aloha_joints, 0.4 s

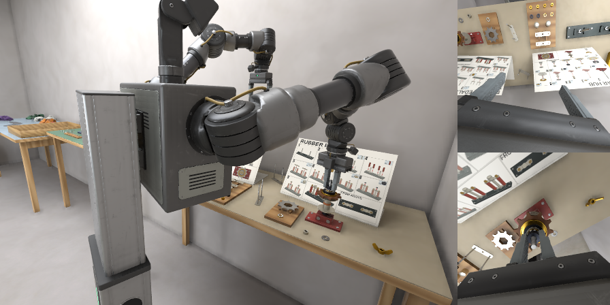R joints 112 17 -127 86 -61 23 -19, 588 -197 157, 0 0 -100, -5 -100 0, 22. L joints 138 3 -144 58 -84 65 123, 591 227 453, 0 0 -100, 0 100 0, 110. Torso joints 774. Base. Camera -195 -588 488, 58 77 -27, 80 -59 5
[2.416, 0.058, -2.521, 1.016, -1.468, 1.134, 2.146, 1.00, 1.952, 0.298, -2.216, 1.509, -1.068, 0.395, -0.333, 0.20, 0.774, 0.000, 0.000, 0.000]

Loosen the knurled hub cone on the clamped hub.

[2.415, 0.061, -2.515, 1.019, -1.468, 1.128, 2.149, 1.00, 1.952, 0.298, -2.217, 1.512, -1.065, 0.390, -1.213, 0.12, 0.775, 0.000, 0.000, -0.001]
